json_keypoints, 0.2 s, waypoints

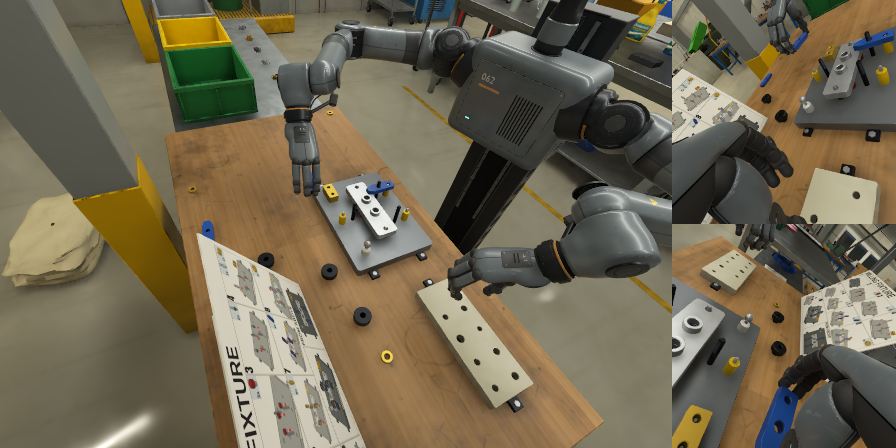R 591 -197 122, 0 0 -100, 49 87 0, 75, tips 16 1 124, 28 91 125, 6 92 125, -16 86 121. L 522 238 134, 1 0 -100, -57 82 -1, 40, tips 17 -18 124, 26 -75 125, 6 -75 124, -15 -75 121. Base. Camera 928 263 626, -45 -46 -76, -77 63 7
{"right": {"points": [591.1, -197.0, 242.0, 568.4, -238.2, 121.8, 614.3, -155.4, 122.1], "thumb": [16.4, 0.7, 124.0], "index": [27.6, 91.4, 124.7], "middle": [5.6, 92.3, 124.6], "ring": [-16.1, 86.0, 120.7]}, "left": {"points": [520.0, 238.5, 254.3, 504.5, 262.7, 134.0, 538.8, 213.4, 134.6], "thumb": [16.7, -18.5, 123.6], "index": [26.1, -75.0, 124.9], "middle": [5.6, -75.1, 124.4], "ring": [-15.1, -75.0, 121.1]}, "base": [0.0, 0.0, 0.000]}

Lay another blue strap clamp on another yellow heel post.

{"right": {"points": [584.0, -183.7, 242.8, 559.3, -214.9, 122.7, 609.2, -152.2, 122.9], "thumb": [18.0, 20.5, 124.6], "index": [26.6, 79.4, 124.9], "middle": [5.6, 85.4, 124.5], "ring": [-16.2, 85.8, 120.7]}, "left": {"points": [519.6, 238.7, 254.4, 504.2, 262.9, 134.0, 538.5, 213.6, 134.7], "thumb": [16.7, -18.2, 123.6], "index": [26.0, -75.0, 124.8], "middle": [5.6, -74.8, 124.4], "ring": [-15.2, -74.7, 120.8]}}
